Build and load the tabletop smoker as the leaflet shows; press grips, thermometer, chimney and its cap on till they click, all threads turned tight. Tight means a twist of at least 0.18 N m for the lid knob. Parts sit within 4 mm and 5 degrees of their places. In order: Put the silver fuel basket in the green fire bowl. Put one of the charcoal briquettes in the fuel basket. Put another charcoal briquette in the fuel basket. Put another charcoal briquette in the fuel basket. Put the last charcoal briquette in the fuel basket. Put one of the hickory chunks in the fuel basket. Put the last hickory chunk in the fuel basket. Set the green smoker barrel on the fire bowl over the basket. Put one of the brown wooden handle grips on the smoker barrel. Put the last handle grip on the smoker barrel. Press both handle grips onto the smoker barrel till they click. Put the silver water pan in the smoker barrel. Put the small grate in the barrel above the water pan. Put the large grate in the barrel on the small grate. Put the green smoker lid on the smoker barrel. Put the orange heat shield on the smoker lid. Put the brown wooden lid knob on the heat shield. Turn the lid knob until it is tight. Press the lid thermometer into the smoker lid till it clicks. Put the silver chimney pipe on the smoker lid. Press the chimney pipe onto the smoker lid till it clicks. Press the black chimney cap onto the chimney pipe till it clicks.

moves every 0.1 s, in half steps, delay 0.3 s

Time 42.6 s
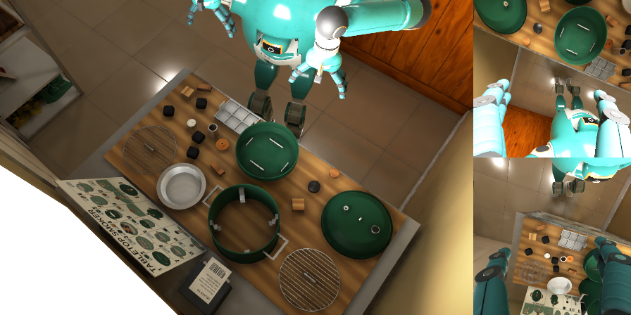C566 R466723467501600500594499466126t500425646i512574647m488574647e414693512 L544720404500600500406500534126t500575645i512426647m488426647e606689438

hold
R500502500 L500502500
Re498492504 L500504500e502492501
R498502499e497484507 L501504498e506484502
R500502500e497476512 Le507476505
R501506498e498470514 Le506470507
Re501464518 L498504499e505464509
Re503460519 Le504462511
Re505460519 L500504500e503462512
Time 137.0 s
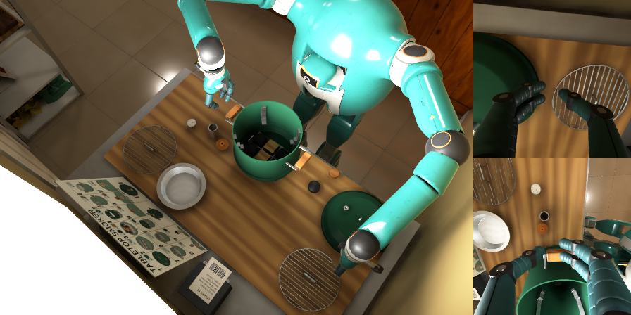C566 R472746411500600501564499577022t500480646i512519647m488519647e456696483 L564789294500600501440500420020t500519646i512482647m488482647e614705344

B530489496
B541485495
B544483495
B537486496
B523491497
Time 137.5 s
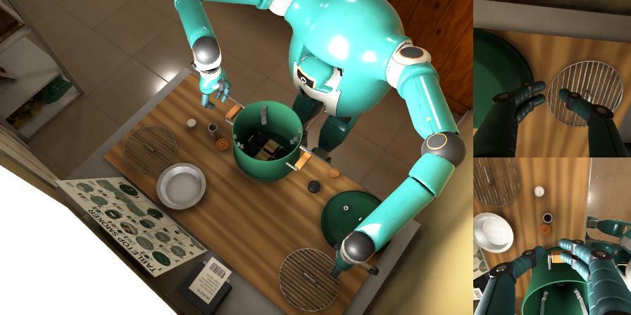C566 R467746410500600501564500577022t500480646i512519647m488519647e450696480 L558788291499600500440500420020t500519646i512482647m488482647e607705340

hold
hold
hold
hold
hold
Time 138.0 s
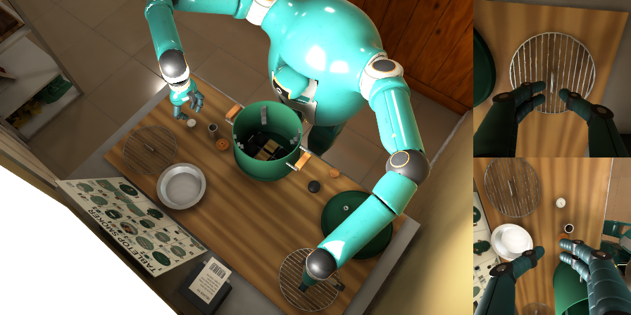C566 R449747402501600501565499576022t500480646i512519647m488519647e434696474 L538789283500600501438501421020t500519646i512482647m488482647e590705332

hold
hold
hold
hold
hold
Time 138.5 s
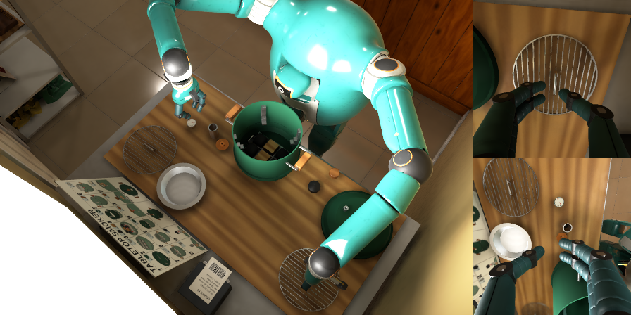C566 R450747403500600501565499576022t500480646i512519647m488519647e435697475 L540789284500600501438501421020t500519646i512482647m488482647e591705333

R499518487497502503500t500494500i500507500m500506500
R500536474492502508500t500493500m500507500
R501556461489504510500 L500500500
R500570450486506513500
R501580442485506515500
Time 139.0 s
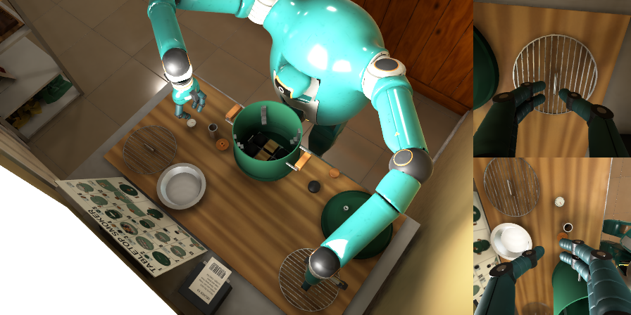C566 R450748402499600500566501575024t500479646i512520647m488520647e435697474 L540789284500600501438500421020t500519646i512482647m488482647e591705333

R500582439482506516500e503528462
R499584441480506515500
R500580444482506516500
R501576448484504513500
R500564454484504511500
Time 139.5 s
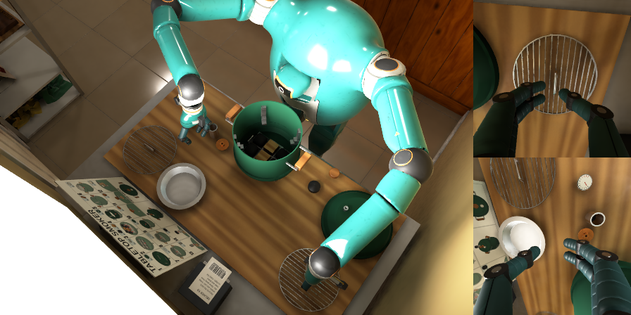C566 R449767388486598488568518571036t500473646i512526647m488526647e435704465 L540789284500600501438500421020t500519646i512482647m488482647e591705333

R500548465489504510500
R500532476492502508500
R498516488
hold
R500500500
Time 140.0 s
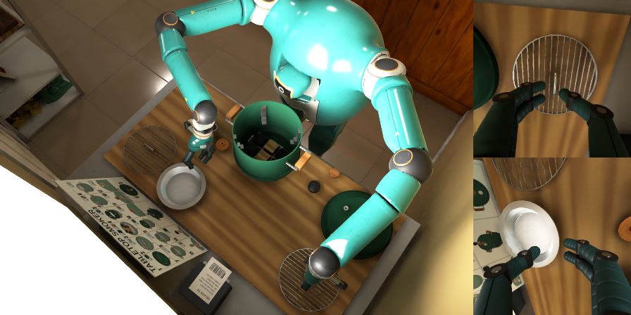C566 R449785374474593476568536564036t500473646i512526647m488526647e437714456 L540789284500600501438500421020t500519646i512482647m488482647e591705333

hold
R500504500
R498520499500502500500
R496536500
R496542500
R496540498t500505500i500495500m500495500e501516494
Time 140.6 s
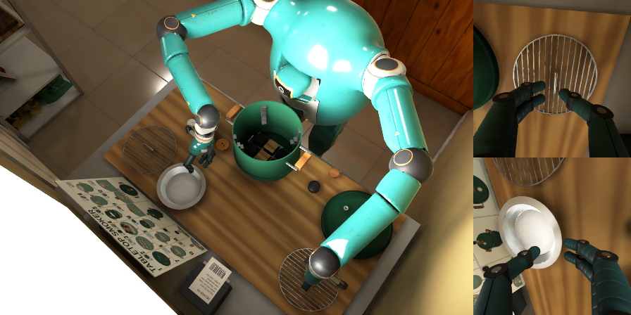C566 R449787373473593474567538564036t500473646i512526647m488526647e437716455 L540789284500600501438500421020t500519646i512482647m488482647e591705333

R497528497499500502500
R498514495t500505500i500495500m500495500
R495506496t500505500i500495500m500494500
R494506498t500505500i500495500m500495500
R496504498t500505500i500495500m500494500
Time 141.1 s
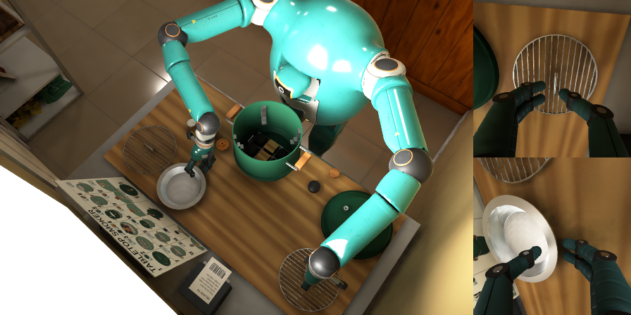C566 R448797372472592474568538563030t500476646i512523647m488523647e437720453 L540789284500600501438501421020t500519646i512482647m488482647e591705333

Rt500505500i500494500m500494500
R500502500t500505500i500494500m500494500
R500502500t500505500i500494500m500494500
R500502500t500505500i500494500m500494500
Rt500505500i500494500m500494500
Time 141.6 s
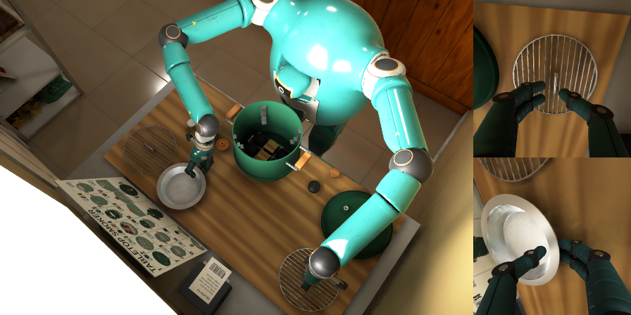C566 R447798372472592474568538563016t500483646i512516647m488516647e437721452 L540789284500600501438500421020t500519646i512482647m488482647e591705333

Rt500505500i500494500m500494500
Rt500505500i500495500m500495500
Rt500507497i500495497m500494497
Rt500520489i500485492m500485492
R500498500t500530479i500476485m500476485
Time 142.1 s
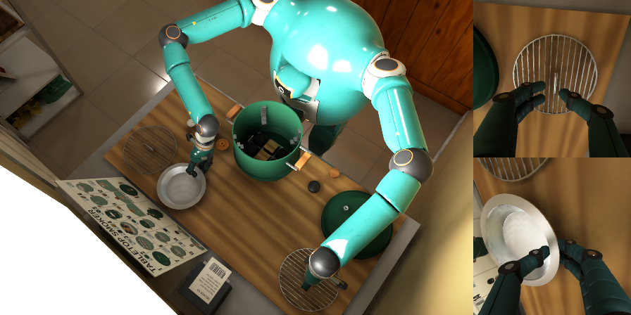C566 R447798372472592474568538563001t500490646i512508647m488508647e437722452 L540789284500600501438500421020t500519646i512482647m488482647e591705333

R500478500t500532477i500474484m500474484
R501456498498504499500t500532477i500473484m500473484
R504442500494518493500i500474485
R508438501492534488500
R511434500488544486500
R513432499488548486500
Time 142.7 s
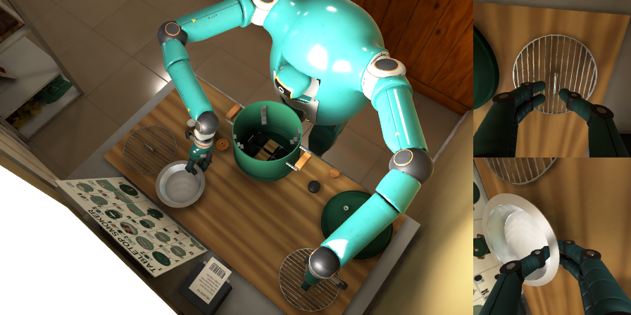C566 R447792372472592474570538561000t500492645i512506646m488506646e437719453 L540789284500600501438500421020t500519646i512482647m488482647e591705333

R514434502489550484500e506466501
R514434502489550484500e508466501
R513434499488550486500e508468501
R513436499488550486500
R514436502489550484500
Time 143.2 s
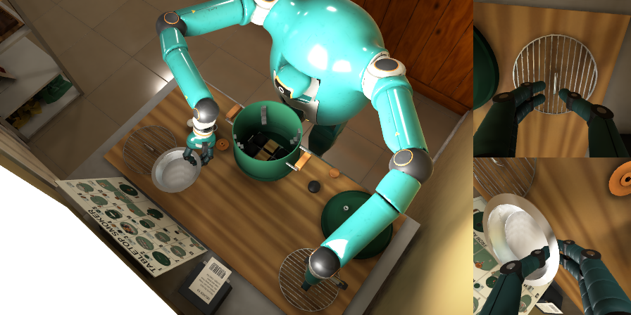C566 R451775372474594476593531522000t500493645i512506646m488506646e438712454 L540789284500600501438501421020t500519646i512482647m488482647e591705333

R513432501489552484500
R513434501488552486500
R515436500488550486500
R515434500490550487500
R513434501491550485500e517462496
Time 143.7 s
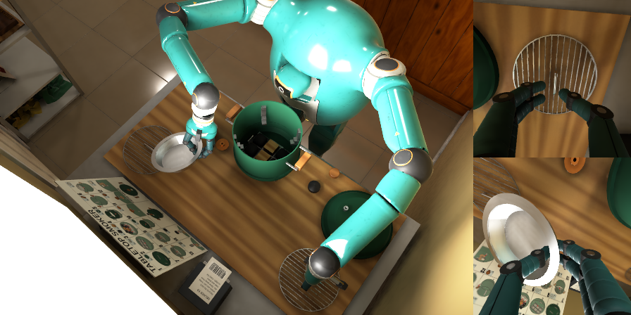C566 R454757372476595477595517473000t500493645i512506646m488506646e440704454 L540789284500600501438500421020t500519646i512482647m488482647e591705333

R514436502491550485500
R514436502490550487500
R520440500490550487500
R523446501490552487500
R530454502492552488500
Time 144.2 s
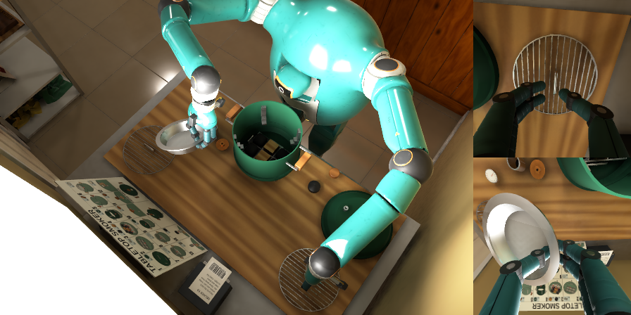C566 R459739373479595479573501432000t500493645i512506646m488506646e444695454 L540789284500600501438501421020t500519646i512482647m488482647e591705333

R534458502493552486500
R540464502493550486500e522472494
R544472504492550488500e522472494
R548478505492552488500e520478493
R554486506493552486500e521480492
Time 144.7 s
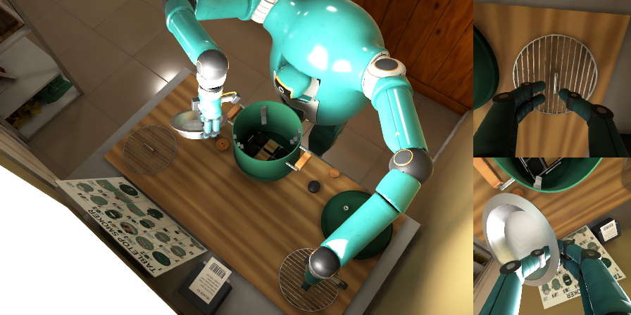C566 R466726373481596480532487406000t500493645i512506646m488506646e449688452 L540789284500600501438500421020t500519646i512482647m488482647e591705333

R561490505493552486500
R563498505492552488500
R561502505492552488500
R557508505493552486500
R550516504493552486500
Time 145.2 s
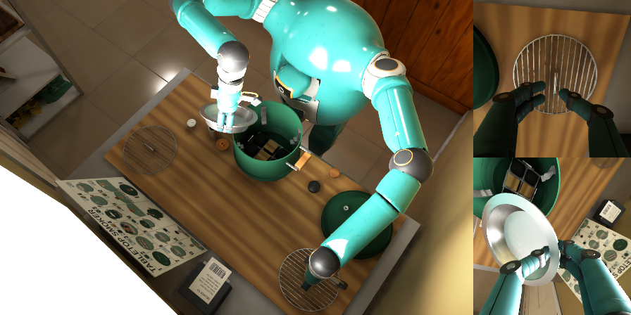C566 R481722375484597481483478404000t500493645i512506646m488506646e455682450 L540789284500600501438501421020t500519646i512482647m488482647e591705333

R544526504495548487500
R540546504497532492500e511498490
R538564503498514495500e504510486
R525566502499504497500
R508558501
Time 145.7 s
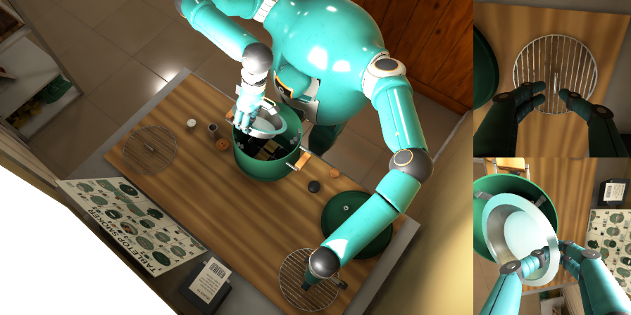C566 R495727376486597482441477423000t500493645i512506646m488506646e460679446 L540789284500600501438500421020t500519646i512482647m488482647e591705333

R502534501
hold
hold
hold
R501520498502502501500
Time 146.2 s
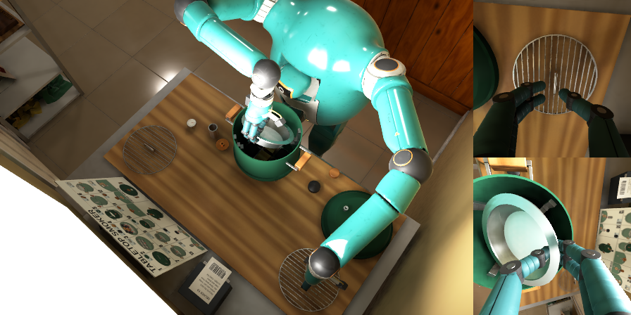C566 R499740376486597481438477425000t500493645i512506646m488506646e459683443 L540789284500600501438501421020t500519646i512482647m488482647e591705333

R502540496504504502500
R503548497
R502544501
R503538503
R503530503
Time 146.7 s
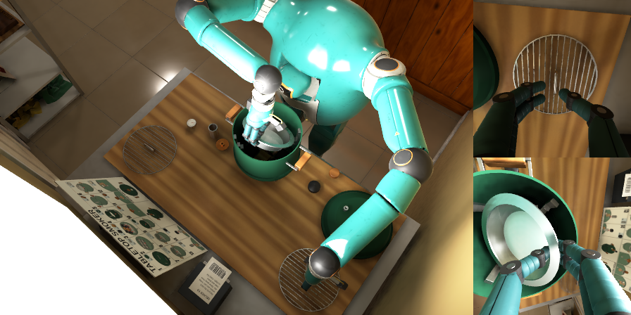C566 R500746375485597483437478426000t500493645i512506646m488506646e459685441 L540789284500600501438501421020t500519646i512482647m488482647e591705333

R503518503
hold
hold
hold
R500500500t500517491i500486494m500486493
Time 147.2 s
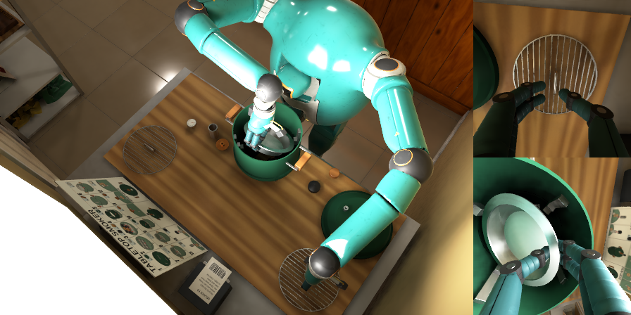C566 R500754376485597483437477426000t500493645i512506646m488506646e458689439 L540789284500600501438500421020t500519646i512482647m488482647e591705333

Rt500499500i500499500m500499500
Rt500499500i500501500m500501500
Rt500498500i500503500m500503500
Rt500498499i500504499m500504499
Rt500493500i500509500m500510500
Rt500491500i500509500
Rt500494500
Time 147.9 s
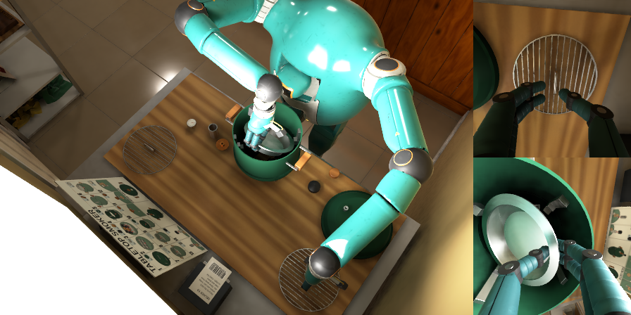C566 R500754376485597483437478426002t500489645i512508646m488508647e458689439 L540789284500600501438500421020t500519646i512482647m488482647e591705333

Ri500505500
hold
R501496503503500497500
R505492504511500490500i500499500
R507488505518498484500e500506496
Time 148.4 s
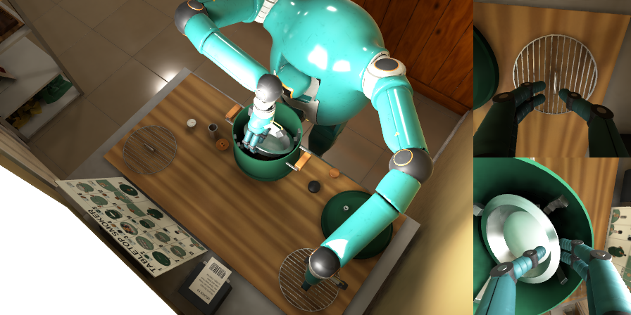C566 R500754376485597483437478426019t500481645i512518646m488518647e458689439 L540789284500600501438500421020t500519646i512482647m488482647e591705333

R508488508523498482500
R506488507526500481500
R501490503527500479500
R500494500520500485500t500491500i500509500m500509499
R500496500508500492500t500489501i500511500m500511500
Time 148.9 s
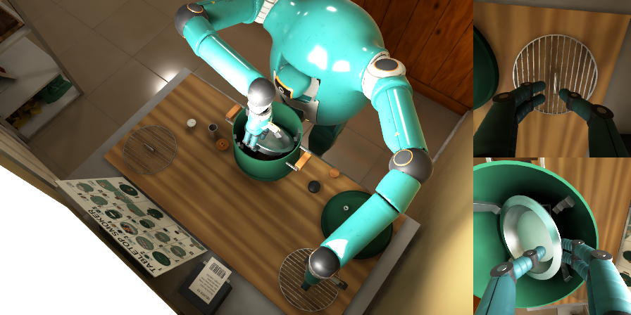C566 R502752378497600498436496424020t500481645i512519647m488518647e458691438 L540789284500600501438501421020t500519646i512482647m488482647e591705333

Rm500509500
R500500500500500500500i500504500m500505500
Rm500501500
hold
R503496503506500496500
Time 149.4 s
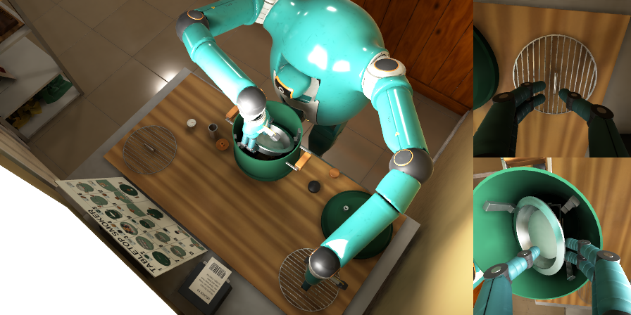C566 R502750378507599509436511424040t500472646i512528647m488528647e458694436 L540789284500600501438500421020t500519646i512482647m488482647e591705333

R509486510516500487500i500499500
R509484510523500482500m500499500
R506488507524500480500i500498500
R501492503519500482500t500492500i500507500m500507500
R500496500t500486499i500516499m500514499
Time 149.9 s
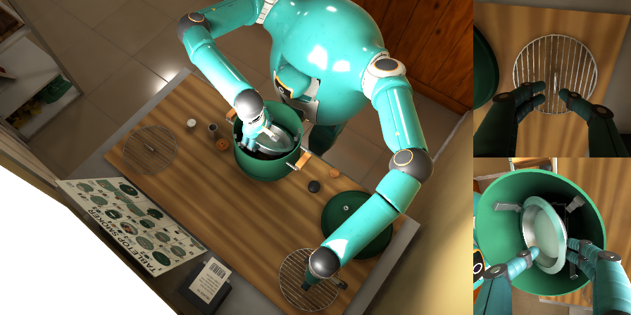C566 R503748380513598517437521425042t500471646i512529647m488529647e459695435 L540789284500600501438500421020t500519646i512482647m488482647e591705333

R500498500503500499500i500518499m500513500
Rt500492500i500510500
Ri500502500
Rm500501500
R503496503503500497500i500498500m500500499
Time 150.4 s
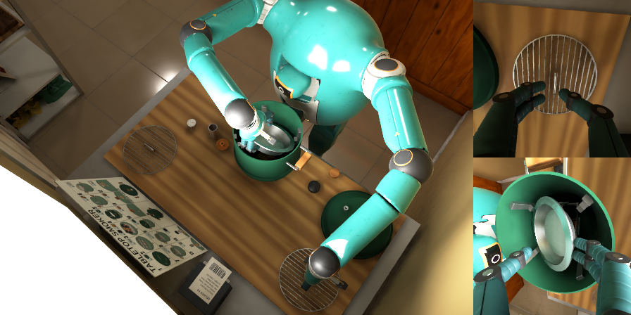C566 R504747380522594527440535428067t500458645i512543646m488542647e460699432 L540789284500600501438500421020t500519646i512482647m488482647e591705333

R507488509510500491500m500500499
R509486510517500486500m500499500
R507488505520500485500
R502492501514500488500t500491500i500508500m500509501
Rt500483500i500516500m500517500
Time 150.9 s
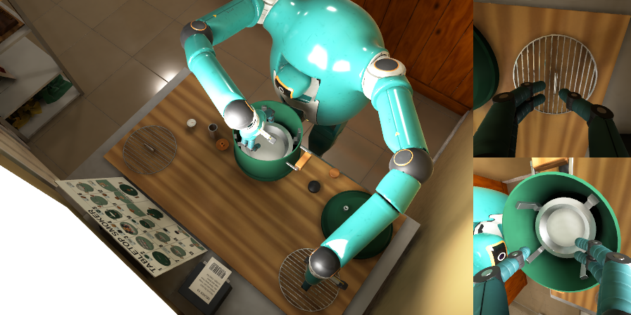C566 R505745382526591532441541430069t500457646i512543647m488543646e461700431 L540789284500600501438500421020t500519646i512482647m488482647e591705333

Rt500483500i500517500m500517500
hold
R500500500
hold
hold
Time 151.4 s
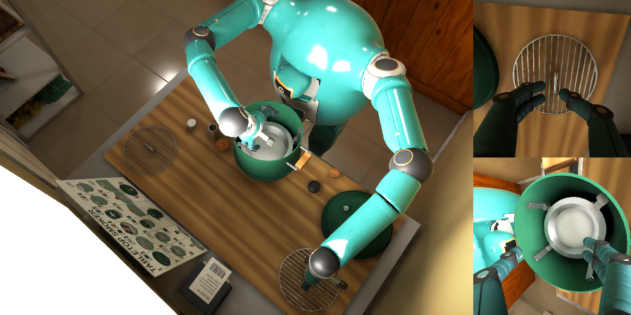C566 R506744382532586539444550434100t500441646i512558647m488558647e462702429 L540789284500600501438500421020t500519646i512482647m488482647e591705333

hold
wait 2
R501508503497500503500
R506522507490500509500e489488515
R506536507482500516500
R502546501476500520500
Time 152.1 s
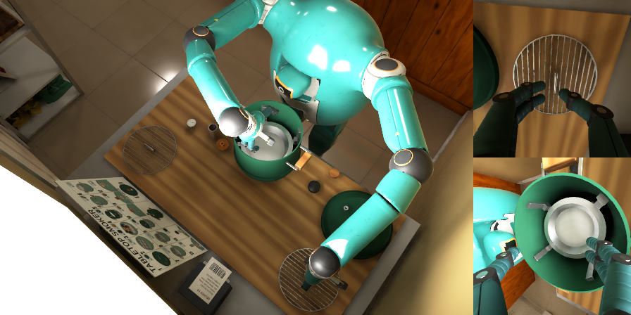C566 R506744382532586539444550434105t500439646i512561647m488560647e462702429 L540789284500600501438500421020t500519646i512482647m488482647e591705333

R495556496473500523500
R494560493471500522500
R494564493471500522500
R496566494473500521500
R497564497477500518500e496498505
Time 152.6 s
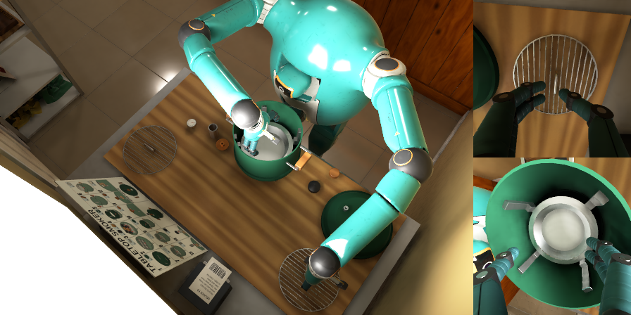C566 R506754382518596523438529427105t500438646i512561647m488560647e458700433 L540789284500600501438501421020t500519646i512482647m488482647e591705333

R499560497481500514500
R498544499484500513500
R498526499486500513500m500501500
R496514498488500512500
R496502498492500509500
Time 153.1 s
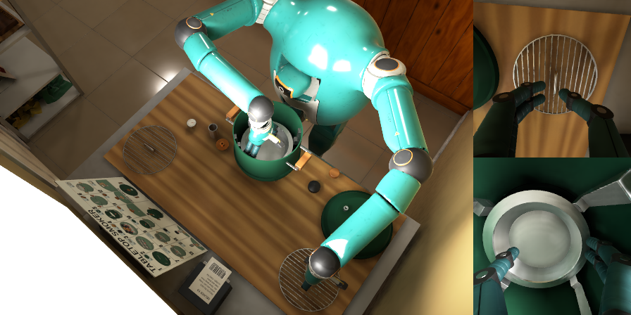C566 R504771380500600500436500424105t500438646i512561647m488560647e456700435 L540789284500600501438500421020t500519646i512482647m488482647e591705333

R496496498494502504500t500500499
R498496499497502501500
hold
R500498500
hold
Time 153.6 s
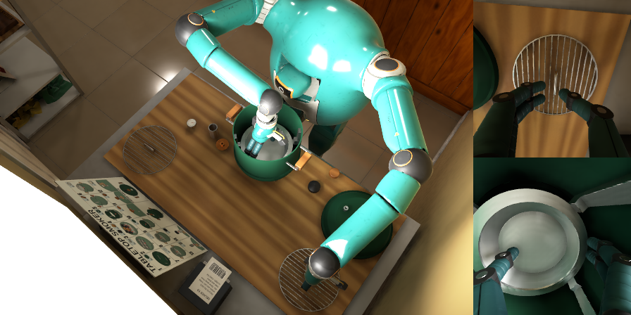C566 R504773380489599487436483425106t500438646i512561647m488562647e457697436 L540789284500600501438501421020t500519646i512482647m488482647e591705333

R500492500506498496500t500505501i500495500m500495500
R502478501515498491500
R507472505518498488500i500495500m500495500
R513478514518498488500i500495500m500495500
R515494520513500490500t500501500i500495500m500495500
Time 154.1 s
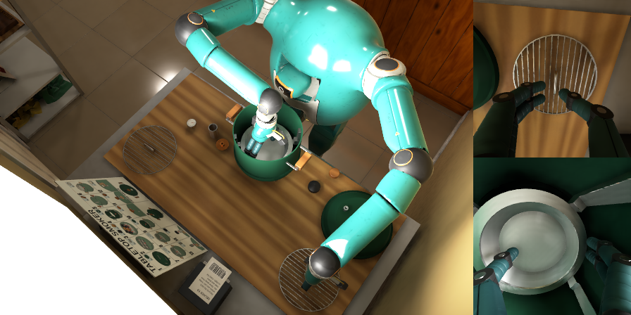C566 R504772380490599489436485424105t500439645i512560647m488561647e457697436 L540789284500600501438500421020t500519646i512482647m488482647e591705333

R514510517t500502500
R509520510t500503500
R504522506t500503500
R498520499t500507500i500494500m500493500
R494512493t500502500i500499500m500499500
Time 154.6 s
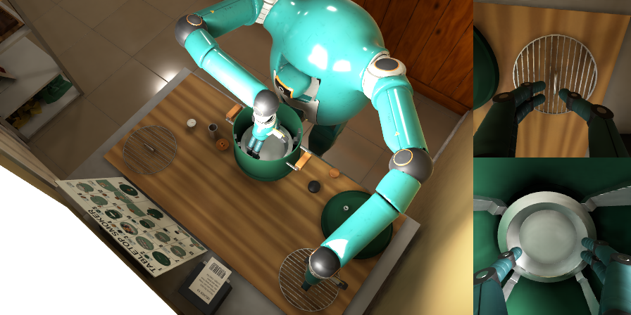C566 R507768383499600501436500423092t500443646i512553647m488553647e457698436 L540789284500600501438500421020t500519646i512482647m488482647e591705333

R493504491t500507500i500495500m500495500
R495502491t500498500i500503500m500503500
hold
hold
hold
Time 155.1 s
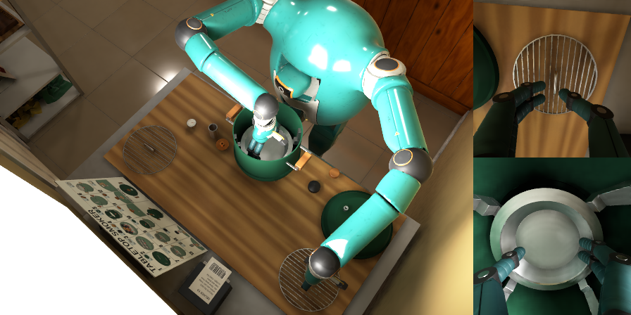C566 R506772383499600501436500423083t500449646i512549647m488549647e456700435 L540789284500600501438500421020t500519646i512482647m488482647e591705333

Ri500504500m500502500
hold
R504500506m500503500e502492501
R515500520i500505500e501488503
R520500524i500502500m500501500e501492503
R515500515i500499500e502496501
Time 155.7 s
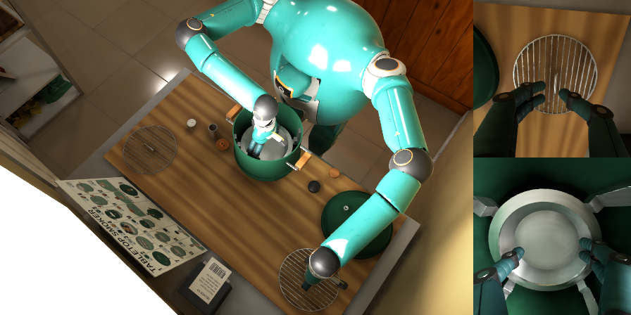C566 R506772383499600501436500423086t500447646i512550647m488551647e457700435 L540789284500600501438500421020t500519646i512482647m488482647e591705333

Rm500499500e502498501
R501504503
hold
hold
hold
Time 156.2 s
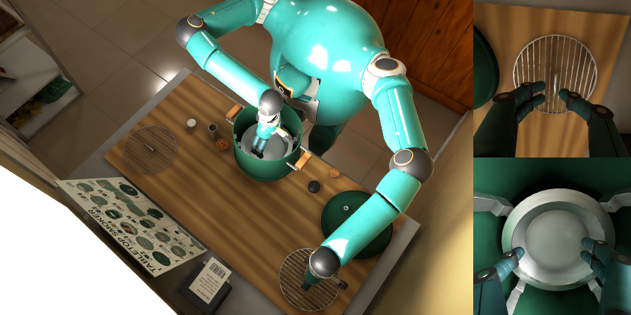C566 R510772386499600501436500423089t500447646i512553647m488553647e457698435 L540789284500600501438501421020t500519646i512482647m488482647e591705333

hold
R502500501t500500499
hold
Rt500499499
Rt500499500
hold
R500496500 L499498502500502500500t500502500i500498500m500498500
R495478496 L494490515499512502500
R491456492498498499500 L487478531496526505500
R492434492 L475462552494544508500
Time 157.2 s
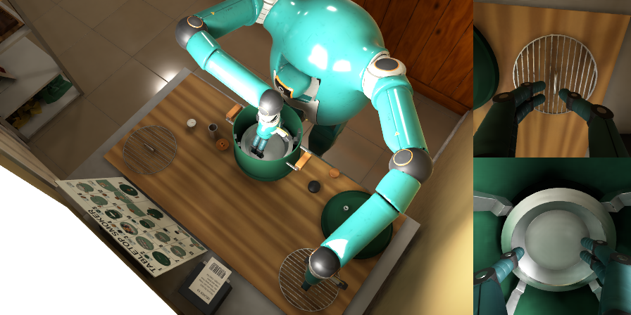C566 R510773387499600501436500423088t500447645i512552647m488552647e457699435 L540789284500600501438500421020t500519646i512482647m488482647e591705333

R497420497500500500500 L468450569492556509500
R499412497 L464444578489564510500
R498414499t500504500i500496500m500496500e513456516 L462442584487570510500
R493430501499494502500t500512500i500489500m500488500 L461440586486572507500
R487450505498484506500i500489500 L461440586484570506500
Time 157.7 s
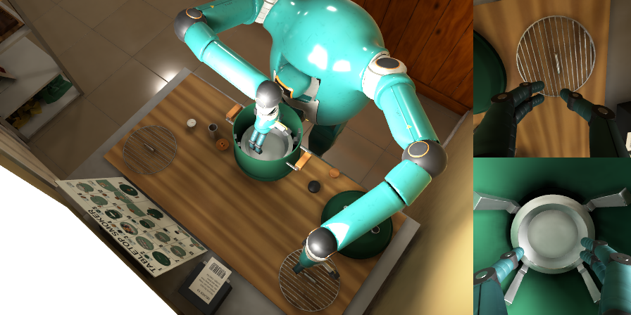C566 R508759385499600500437500423089t500447645i512552647m488552647e457693438 L535781294494600497418494443024t500521646i512480647m488480647e598698335

R474472510494464513500t500509500i500488500m500488500 L461440586483568508500e517470516
R463488515492444518500t500505500i500488500m500488500 L462440584482568505500e512468518
R457496519493436521500t500503500i500488500m500488500 L462440584479570504500
R455496518497436523500t500507500i500488500m500488500 L459438585477568503500
R455500518500438524500t500511500i500488500m500488500 L462442584475566502500
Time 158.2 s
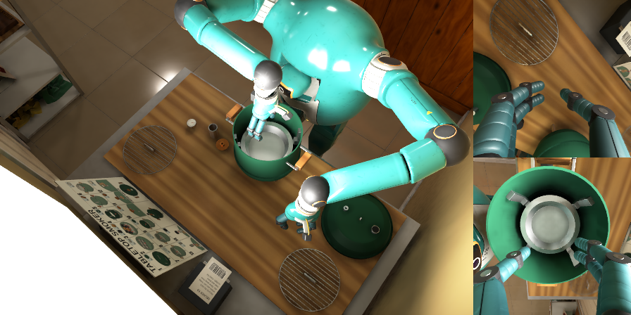C566 R505743386495600498448495415067t500458645i512542647m488541647e458685442 L525765317482598490402483507024t500521646i512480647m488480647e606689339

R455498518500438526500t500512500i500489500m500489500 L463442580475564502500
R455498518502438527500t500512500i500494500m500495500e482494531 L468450569476556500500e485470515
R457498519505440528500t500502500i500498500 L473458558480546500500e482472516
R460498518508444527500t500509498i500491498m500491498 L479470543485534500500
R465500515508452523500t500503500i500498500m500498500 L488482528492522499500
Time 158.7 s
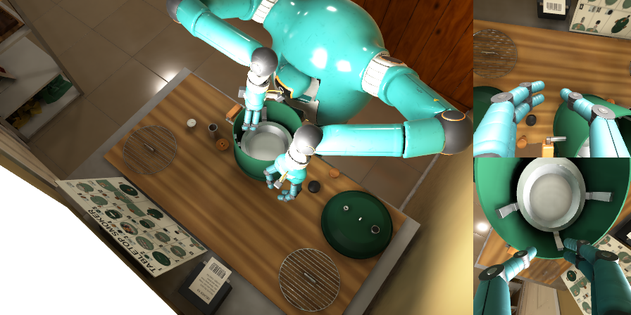C566 R493742391478597487506488401039t500469645i512524647m488524647e452686450 L514749339471594482426490567024t500521646i512480647m488480647e605682343

R479498508504470515500t500504500 L494490513496510500500
Rt500504499i500497499m500498499
Rt500502500i500501500m500502500 L500500500500500500500
hold
B499500500
